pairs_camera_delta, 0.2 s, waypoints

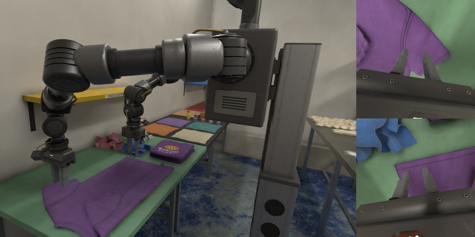R -226 162 1042, -6 97 23, 92 15 -37, 30. L -420 223 737, -5 97 23, -92 -14 37, 34. Base. Camera 467, 6 -97 -23

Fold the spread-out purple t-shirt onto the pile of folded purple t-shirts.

R: position x=-5 y=+3 z=+3 | L: position x=-10 y=+2 z=+7 | base forward=+0 left=+0 turn_left=+0.0
